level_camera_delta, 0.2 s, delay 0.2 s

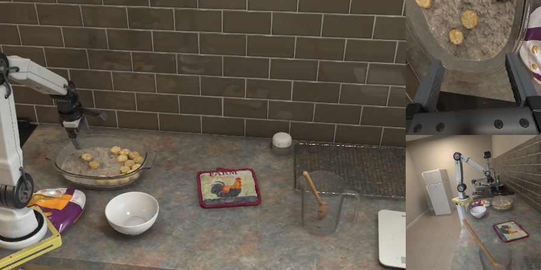R -384 954 1464, 11 96 25, -16 26 -95, 68. Camera 2045, -1 55 84, 100 2 0

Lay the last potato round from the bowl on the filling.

done
